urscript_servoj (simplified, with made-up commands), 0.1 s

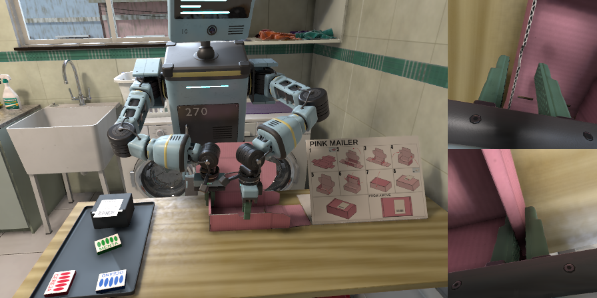R joints 87 14 -92 93 75 -87 82, 398 -12 824, -13 -3 -99, -2 -100 3, 8. L joints 107 24 -110 88 89 -66 -27, 511 109 851, 1 -5 -100, -100 1 -1, 30. Torso joints 460. Base. Camera 1301 -11 1440, -91 6 -40, 7 100 -2
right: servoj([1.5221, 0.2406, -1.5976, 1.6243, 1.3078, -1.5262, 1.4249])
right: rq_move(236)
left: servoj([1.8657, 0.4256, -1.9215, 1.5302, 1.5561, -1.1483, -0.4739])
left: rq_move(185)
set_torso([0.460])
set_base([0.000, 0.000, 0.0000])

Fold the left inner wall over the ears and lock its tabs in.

right: servoj([1.5281, 0.2313, -1.6025, 1.6125, 1.3123, -1.5440, 1.4298])
right: rq_move(240)
left: servoj([1.9003, 0.3638, -1.8899, 1.4599, 1.6412, -1.2197, -0.5147])
left: rq_move(92)
set_torso([0.459])
set_base([0.000, 0.000, 0.0002])
